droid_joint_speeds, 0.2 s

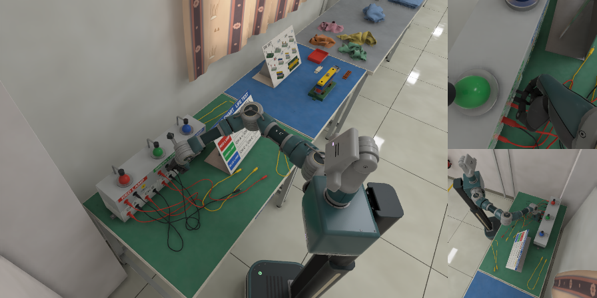R joints 89 51 -109 79 -107 66 -7, 648 -341 125, 63 21 -75, -46 -68 -57, 0, tips 17 36 105, 19 56 108, 7 45 64, -10 43 57, -22 41 52. Torso joints 748. Base. Camera 403 467 1249, 0 -65 -76, -100 -5 5

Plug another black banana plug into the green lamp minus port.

[-0.02, -0.03, 0.01, -0.11, 0.04, -0.02, -0.08, 1.00, 0.000, 0.007, -0.001, 0.000, 0.000, 0.000, 0.000, 0.000, -0.006, 0.000, 0.000, 0.000, 0.000, 0.004, -0.005, 0.000, 0.000, 0.000, 0.00]
